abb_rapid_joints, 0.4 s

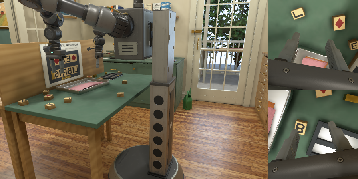R joints 102 35 -114 107 -65 -1 128, 531 -239 124, 12 7 -99, 55 -84 1, 57. L joints 120 46 -125 126 -68 9 76, 430 320 184, 0 0 -100, 100 1 0, 51. Torso joints 742. Base. Camera -405 1155 384, 38 -88 -28, -92 -39 -1
T_ROB_R: MoveAbsJ [101.6,35.1,-113.8,107.1,-64.8,-1.0,127.7], vmax, fine, tool0;
T_ROB_R: g_MoveTo 56.7;
T_ROB_L: MoveAbsJ [119.7,45.9,-125.3,126.4,-67.8,8.5,76.3], vmax, fine, tool0;
T_ROB_L: g_MoveTo 50.7;
Set_torso [741.6];
Set_base [0.0,0.0,0.0];

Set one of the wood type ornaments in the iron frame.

T_ROB_R: MoveAbsJ [100.7,34.6,-114.0,105.2,-64.2,-1.3,126.7], vmax, fine, tool0;
T_ROB_L: MoveAbsJ [119.8,45.9,-125.3,126.5,-67.8,8.5,76.3], vmax, fine, tool0;
Set_base [0.1,0.0,0.0];
